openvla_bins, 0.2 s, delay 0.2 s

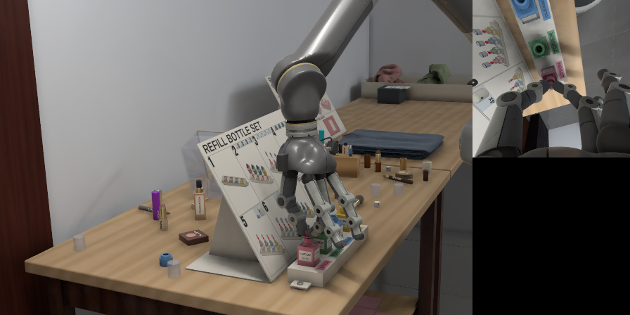R 138 132 1294, 8 98 18, 67 8 -74, 5, tips 0 -16 175, 30 95 176, 0 13 178, -30 101 174. Base. Camera 543, -3 -97 -24

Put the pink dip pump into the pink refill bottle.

128 128 128 128 128 128 0 128 127 129 128 128 128 128 130 129 128 128 128 128 128 128
